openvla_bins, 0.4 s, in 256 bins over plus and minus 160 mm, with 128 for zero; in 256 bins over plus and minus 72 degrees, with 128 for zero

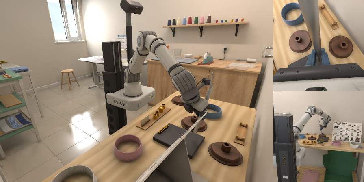R 294 111 678, 52 66 54, 45 32 -83, 15. Base. Camera 500, -3 -93 -36

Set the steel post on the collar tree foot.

83 135 122 136 151 114 0 128 128 128
